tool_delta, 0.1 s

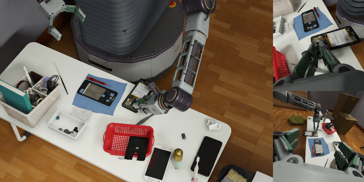R -294 1295 1216, 65 47 -60, -70 6 -72, 112. L -34 1525 1004, -61 70 36, 50 0 86, 15. Camera 1558, -3 82 58, 100 3 0

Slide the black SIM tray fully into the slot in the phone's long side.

R500500500500500500500 L500499500500500500512
